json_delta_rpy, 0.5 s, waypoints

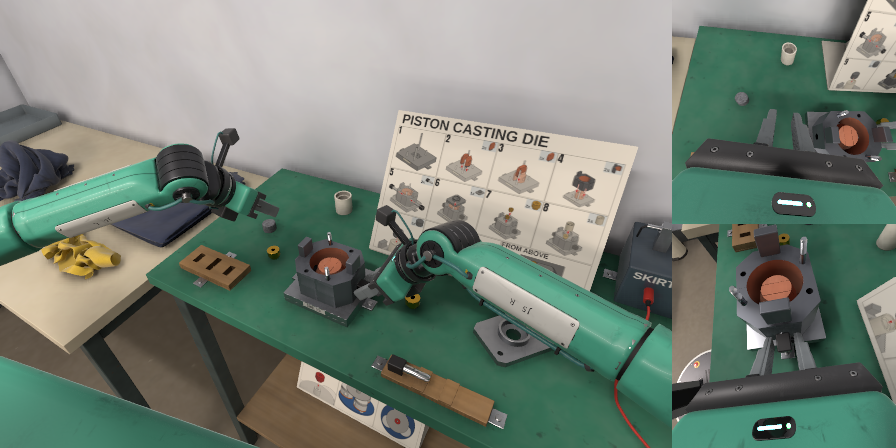R 603 -27 52, 14 67 -73, 98 -20 1, 30. L 667 194 149, 64 -23 -73, -35 -94 0, 23. Base. Camera 89 -202 622, 73 32 -61, 34 -94 -9

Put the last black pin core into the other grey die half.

{"right": {"position": {"x": 0.9, "y": -123.5, "z": 71.5}, "rotation": {"roll": -1.2, "pitch": 0.5, "yaw": -21.6}}, "left": {"position": {"x": -114.7, "y": -82.8, "z": -3.5}, "rotation": {"roll": 3.7, "pitch": 6.9, "yaw": -32.4}, "grip": 0.31}, "base": {"forward": 0.1, "left": 0.0, "turn_left": 0.0}}
